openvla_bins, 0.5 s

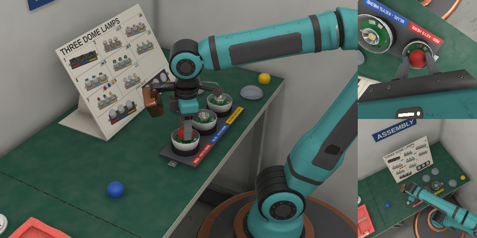R 20 33 1258, 1 82 57, 18 56 -81, 41. Camera 1612, 0 -82 -57

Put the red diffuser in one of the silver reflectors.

128 132 131 128 127 129 80
